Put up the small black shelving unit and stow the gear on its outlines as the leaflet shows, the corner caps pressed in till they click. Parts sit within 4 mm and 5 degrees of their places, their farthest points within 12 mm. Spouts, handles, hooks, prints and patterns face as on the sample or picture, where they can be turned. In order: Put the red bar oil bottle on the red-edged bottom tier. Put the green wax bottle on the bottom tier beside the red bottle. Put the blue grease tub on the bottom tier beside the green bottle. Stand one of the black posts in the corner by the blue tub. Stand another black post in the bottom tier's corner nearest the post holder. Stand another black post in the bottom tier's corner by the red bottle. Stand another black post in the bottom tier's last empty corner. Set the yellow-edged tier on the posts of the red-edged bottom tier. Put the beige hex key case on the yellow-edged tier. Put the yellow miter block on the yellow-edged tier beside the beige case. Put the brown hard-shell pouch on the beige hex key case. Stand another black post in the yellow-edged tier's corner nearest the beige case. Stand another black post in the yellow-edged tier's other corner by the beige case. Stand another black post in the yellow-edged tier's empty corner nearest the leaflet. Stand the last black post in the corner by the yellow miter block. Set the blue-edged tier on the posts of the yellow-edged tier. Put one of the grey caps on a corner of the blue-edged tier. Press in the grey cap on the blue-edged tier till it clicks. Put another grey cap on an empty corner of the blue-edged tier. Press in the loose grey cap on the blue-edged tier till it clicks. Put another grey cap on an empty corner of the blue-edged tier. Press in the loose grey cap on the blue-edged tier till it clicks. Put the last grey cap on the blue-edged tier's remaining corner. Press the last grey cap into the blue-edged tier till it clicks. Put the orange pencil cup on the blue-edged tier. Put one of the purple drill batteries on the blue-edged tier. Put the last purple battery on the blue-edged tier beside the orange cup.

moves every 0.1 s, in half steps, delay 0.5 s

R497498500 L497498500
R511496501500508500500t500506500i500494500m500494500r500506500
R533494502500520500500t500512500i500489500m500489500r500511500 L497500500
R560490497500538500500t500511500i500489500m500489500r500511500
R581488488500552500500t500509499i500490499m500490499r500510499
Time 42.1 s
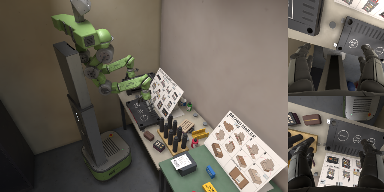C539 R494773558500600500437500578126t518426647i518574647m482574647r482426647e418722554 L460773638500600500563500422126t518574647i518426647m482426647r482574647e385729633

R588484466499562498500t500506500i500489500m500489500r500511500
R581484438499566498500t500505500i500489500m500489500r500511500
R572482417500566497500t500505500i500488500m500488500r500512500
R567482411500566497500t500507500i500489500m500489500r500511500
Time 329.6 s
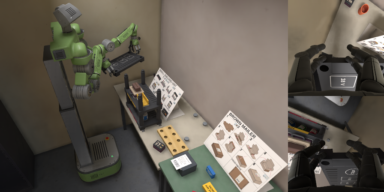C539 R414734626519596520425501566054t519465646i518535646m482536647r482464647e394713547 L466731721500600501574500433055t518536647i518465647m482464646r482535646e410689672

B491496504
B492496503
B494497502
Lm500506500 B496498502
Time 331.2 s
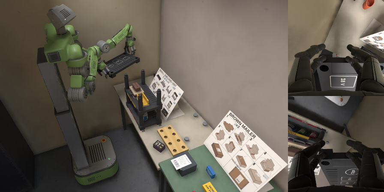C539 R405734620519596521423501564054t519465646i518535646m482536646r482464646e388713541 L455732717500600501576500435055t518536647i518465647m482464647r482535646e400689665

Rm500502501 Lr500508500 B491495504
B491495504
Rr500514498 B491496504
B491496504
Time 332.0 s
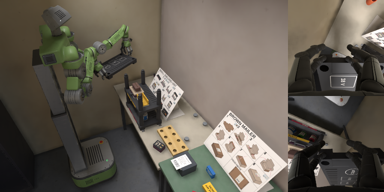C539 R398734615518596521422501562054t519465646i518535646m482536646r482464647e383713535 L446731713500600501578500437055t518536647i518465647m482465646r482536647e393689661

Lr500508500
Rr500515498 B499499500
B498499501
B497499502
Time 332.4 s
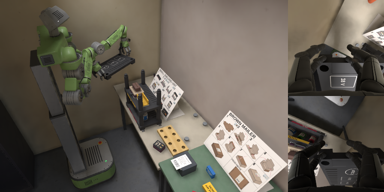C539 R396734613518596521421501562054t519465646i518535646m482536647r482464647e381713533 L442731711500600501578500438055t518536647i518465647m482464646r482536647e389689659

B495498502
Rr500515497 B494497502
B492496503
Lm500506500 B492496504
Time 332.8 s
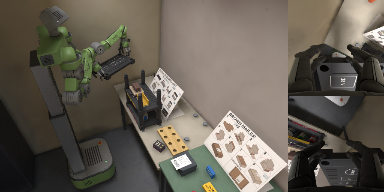C539 R395734612518596521421501562054t519465646i518535646m482536647r482464647e381713533 L442732711500600501578500438055t518536647i518465647m482464646r482535647e389689658

B491496504
B491495504
Rm500501501 B490495504
B490495504
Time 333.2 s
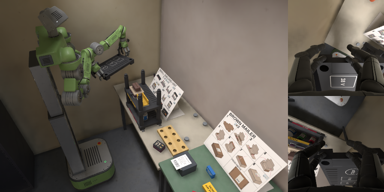C539 R393734611518596521421501561054t519465646i518535646m482536647r482464647e379713531 L439732710500600500579500438055t518536647i518465647m482464646r482535647e387689656

B490496504
Rm500501500 Lm500507499 B491496504
B492496504
B494496503
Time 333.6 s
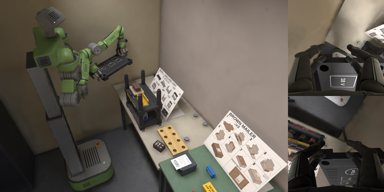C539 R390734608518596521420501560054t519465646i518535646m482536647r482465647e377713529 L435732707500600501579500439055t518536647i518465647m482464647r482535647e383689654

Lm500507498 B495497502
B496498501
hold
B499499501
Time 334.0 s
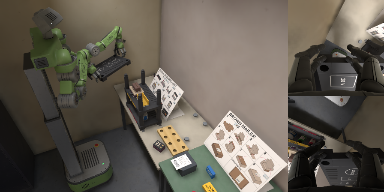C539 R387734605517596522419501559054t519465646i518535646m482536647r482465647e375713526 L430731705500600501580500440055t518536647i518465647m482464647r482535647e379689651

Rm500500501r500514496 B498499501
B497499502
Lm500506499 B495498502
B493497503
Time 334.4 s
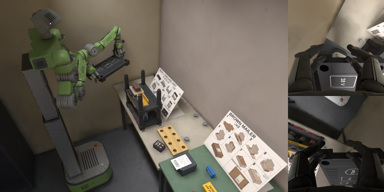C539 R385734604517596522419501559054t519465646i518535646m482536647r482464647e373713524 L428732704500600501580500441055t518536647i518465647m482465647r482535647e377689649

Rr500515497 B491496503
B491495504
B491495504
B492496504
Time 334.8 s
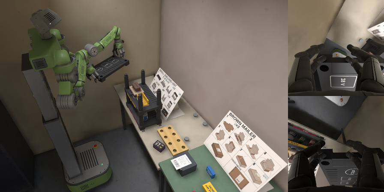C539 R384734604517596522419501558054t519465646i518535646m482536647r482464646e373713523 L427732704500600500581500441055t518536647i518465647m482465646r482536647e376689649

B493497503
B495497502
B496498501
hold
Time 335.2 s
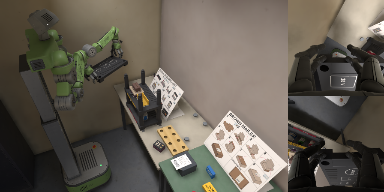C539 R381734601517596522418501558054t519465646i518535646m482536647r482464646e371713521 L423731701500600500581500442055t518536647i518465647m482465647r482536647e373689646

Rr500516498
hold
hold
Rm500501500
